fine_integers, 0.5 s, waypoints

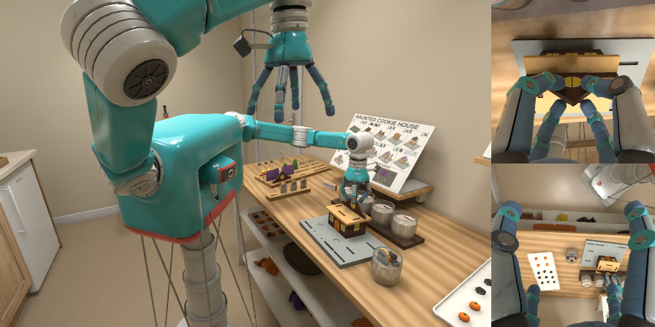R 372 -194 531, 0 0 -100, 0 100 0, 126, tips 0 -73 123, 72 0 123, 0 72 123, -72 0 123. L 526 264 140, 1 -3 -100, 99 -14 1, 28, tips 0 21 123, 21 0 123, 0 -21 123, -21 0 124. Base. Camera 469 -663 598, -35 88 -33, 93 35 -5
37218,-19384,53107,7,-31415,13,12610,0,-7256,12322,7238,0,12328,0,7239,12327,-7238,0,12328,52590,26418,14034,23476,20415,-244,2782,0,2065,12317,2079,0,12289,0,-2057,12310,-2093,0,12360,0,0,0

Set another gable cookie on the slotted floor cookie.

37228,-19398,53145,-1,-31406,-13,12610,0,-7253,12323,7235,0,12329,0,7235,12329,-7235,0,12329,49162,29941,18278,24815,18850,-143,2868,0,2113,12316,2092,0,12285,0,-2112,12315,-2106,0,12356,-12,0,-1
